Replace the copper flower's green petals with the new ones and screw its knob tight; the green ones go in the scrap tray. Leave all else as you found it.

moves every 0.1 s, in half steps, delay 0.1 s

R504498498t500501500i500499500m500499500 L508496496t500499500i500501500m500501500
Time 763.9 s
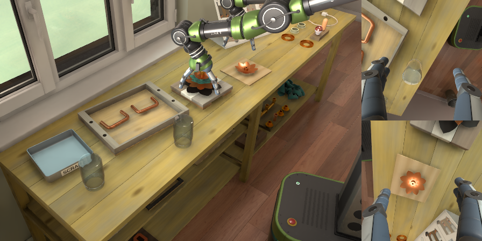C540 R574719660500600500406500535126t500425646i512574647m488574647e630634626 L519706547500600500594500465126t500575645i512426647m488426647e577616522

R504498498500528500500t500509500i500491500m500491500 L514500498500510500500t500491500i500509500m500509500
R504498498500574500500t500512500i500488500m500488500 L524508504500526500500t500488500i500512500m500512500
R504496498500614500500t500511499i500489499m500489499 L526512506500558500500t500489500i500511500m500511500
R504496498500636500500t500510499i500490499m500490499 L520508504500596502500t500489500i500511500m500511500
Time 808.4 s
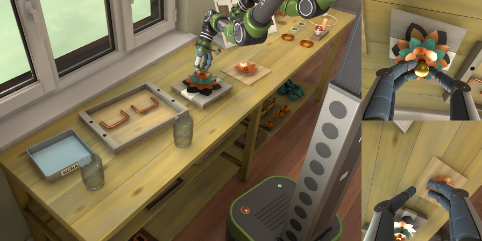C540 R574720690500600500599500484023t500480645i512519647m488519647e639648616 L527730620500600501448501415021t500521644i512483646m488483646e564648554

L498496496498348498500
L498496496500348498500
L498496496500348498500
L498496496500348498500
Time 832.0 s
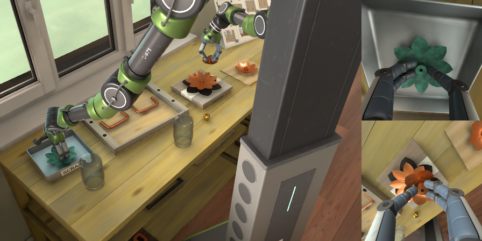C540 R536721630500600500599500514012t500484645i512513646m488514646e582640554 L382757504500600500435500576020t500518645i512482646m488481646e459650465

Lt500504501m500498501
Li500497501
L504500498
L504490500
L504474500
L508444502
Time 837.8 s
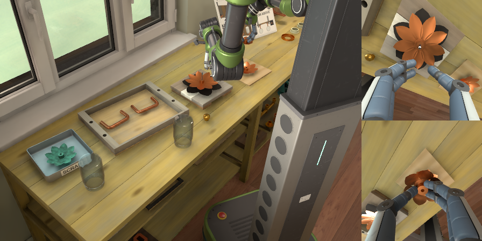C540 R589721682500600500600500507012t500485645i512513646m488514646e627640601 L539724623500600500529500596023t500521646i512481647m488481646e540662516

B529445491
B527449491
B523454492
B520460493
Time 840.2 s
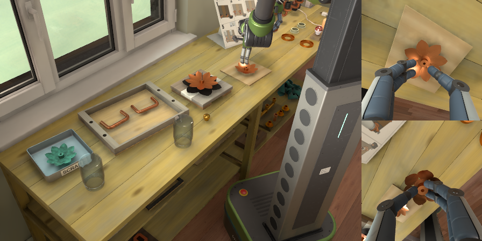C540 R626721715500600500600500502012t500485645i512513646m488514646e663640634 L588745666500600500540500592023t500521646i512481647m488481646e575658569

L508510502
hold
hold
hold
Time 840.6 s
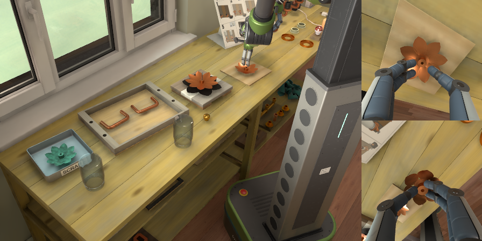C540 R626721715500600500600500502012t500485645i512513646m488514646e663640634 L589748667500600500541500591023t500521646i512481647m488481646e576657572

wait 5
R500498496
Rt500505499m500496499
hold
hold
L500508498
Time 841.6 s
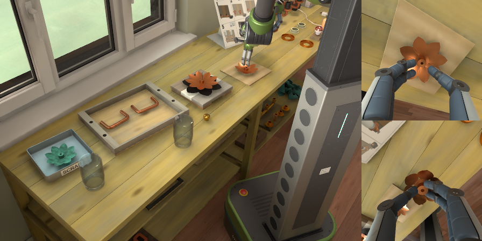C540 R626721715500600500600500502012t500484646i512513646m488514647e663640634 L589748667500600500541500591023t500521646i512481647m488481646e576657572

L500518500
L500530500
L500536502
L500536500
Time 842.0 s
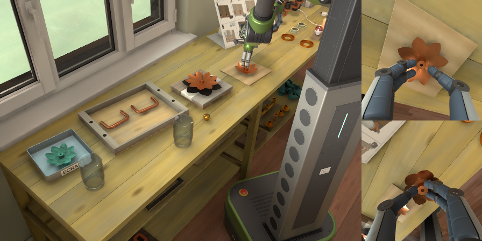C540 R626721715500600500600500502012t500484646i512513646m488514647e663640634 L589751667500600500541500591023t500521646i512481647m488481646e576656573

L500528498
L500518496
hold
L500502498502500500500
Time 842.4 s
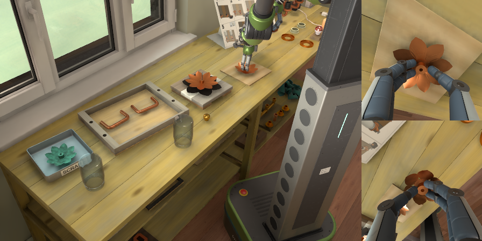C540 R626721715500600500600500502012t500484646i512513646m488514647e663641634 L589756668500600500541500591023t500521646i512481647m488481646e576655577

Lt500496500i500504500m500504500
Lt500495500i500505500m500505500
Lt500495500i500505500m500505500
Lt500495500i500505500m500505500
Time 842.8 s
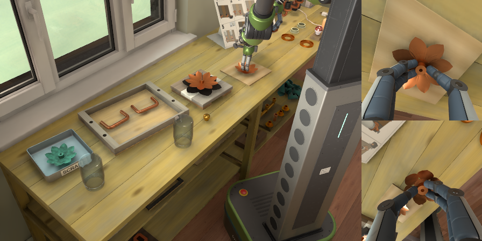C540 R626721715500600500600500502012t500484646i512513646m488514647e663641634 L589756668500600500541500591016t500517645i512484647m488484647e576655577

Lt500501500i500505500m500500499
Lt500501500i500503500
Lt500496499i500502499m500504499
Lt500492497i500503498m500506499
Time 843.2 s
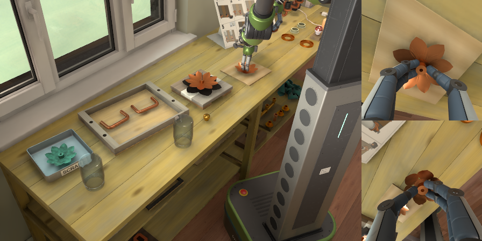C540 R626721715500600500600500502012t500484646i512513646m488514647e663640634 L589756668500600500541500591014t500517646i512487647m488485646e576655577

Lt500494498i500501499m500504500
Li500503499
Lt500495498m500504498
Lt500494498i500504498m500505498
hold
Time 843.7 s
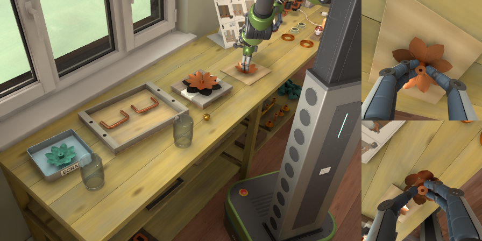C540 R626721715500600500600500502012t500484646i512513646m488514647e663640634 L589756668500600500541500591012t500515645i512487647m488485647e576655578

hold
L500486498
L500470498
L500442498
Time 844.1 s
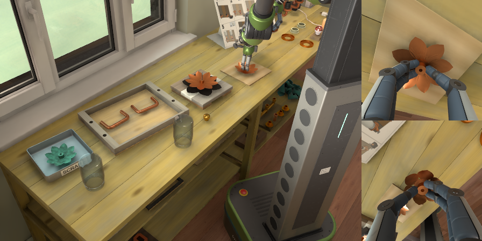C540 R626721715500600500600500502012t500484646i512513646m488514647e663641634 L589756668500600500541500591012t500515645i512487646m488486646e576655577

L500414496
L498388496i500504499m500505498
L490372494t500494498m500506498
L468370492t500493498i500505499m500507498
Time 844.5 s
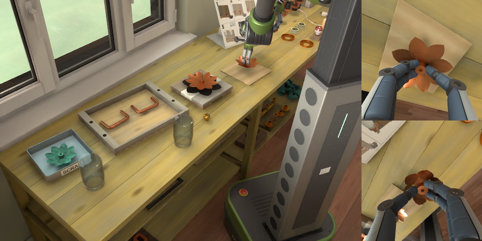C540 R626721715500600500600500502012t500484646i512513646m488514647e663641634 L589744668500600501541500591012t500515645i512487646m488486646e575658570

L442380489
L412408483
L390438479t500493497i500505498
L380466480
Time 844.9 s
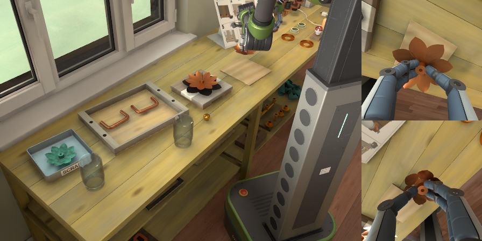C540 R626721715500600500600500502012t500484646i512513646m488514647e663640634 L582725666500600501540499591012t500515645i512487647m488486647e573660564

L384484480
L408492483
L436496487
L464496492
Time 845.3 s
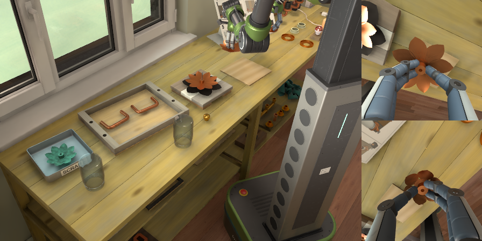C540 R625721715500600500600500502012t500484646i512513646m488514647e663640634 L564721663500600500541500591011t500515645i512487647m488486647e569660561

hold
L494498498
hold
hold
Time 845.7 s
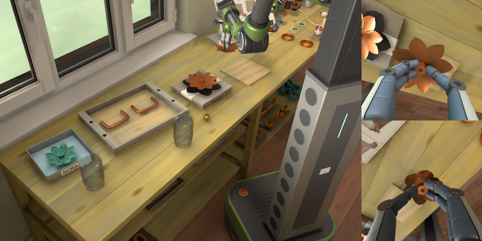C540 R626721715500600500600500502012t500484646i512513646m488514647e663640634 L559721663500600500541500591011t500515645i512487647m488486647e568660561

hold
Lm500508497 B500500501
B497501510
B492502525
B487503542
